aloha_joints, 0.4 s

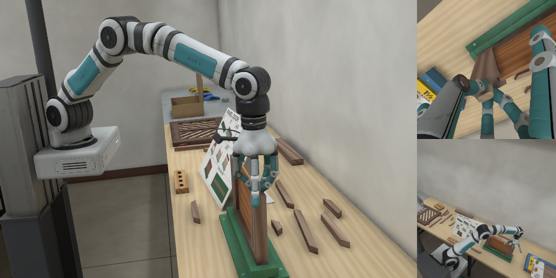R joints 35 44 68 0 67 -44, 607 -378 235, 0 0 -100, 99 16 0, 7, tips 0 -10 145, 94 -30 143, 5 11 145, -5 10 144, -100 -33 140. Torso joints 737. Base. Camera 509 -1370 644, -1 96 -27, 100 -1 -8
[0.607, 0.775, 1.194, 0.003, 1.169, -0.772, 0.04, 0.000, -0.010, 0.145, 0.094, -0.030, 0.143, 0.005, 0.011, 0.145, -0.005, 0.010, 0.144, -0.100, -0.033, 0.140, 0.737, 0.000, 0.000, 0.000]

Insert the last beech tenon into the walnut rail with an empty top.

[0.606, 0.782, 1.188, 0.002, 1.179, -0.770, 0.12, 0.000, 0.014, 0.125, 0.094, -0.030, 0.143, -0.007, -0.009, 0.129, 0.007, -0.009, 0.128, -0.100, -0.033, 0.140, 0.737, 0.000, 0.000, 0.000]
